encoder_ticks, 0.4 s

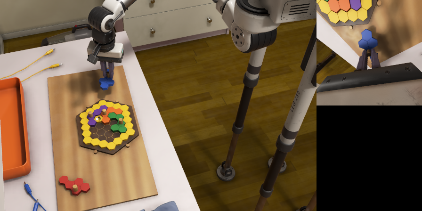R joints 76 103 -100 113 -82 76 -35, 666 -165 835, 1 -1 -100, 94 -34 1, 12. Torso joints 586. Base. Camera 705 844 1766, -14 -66 -74, -98 21 0
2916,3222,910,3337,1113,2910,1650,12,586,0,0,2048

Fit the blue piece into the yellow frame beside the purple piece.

2768,3263,925,3359,1152,2903,2217,0,585,0,0,2048
